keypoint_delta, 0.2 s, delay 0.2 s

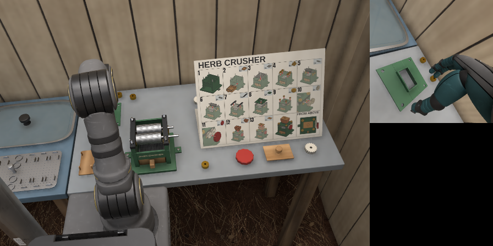R -324 833 857, 3 100 0, -39 2 92, 66, tips 13 0 104, 18 78 106, 4 79 105. Base. Camera 956, -4 75 66, 100 5 0

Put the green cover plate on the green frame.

R471548540469501488519500510t500500500i500500500m500501500 B500500500
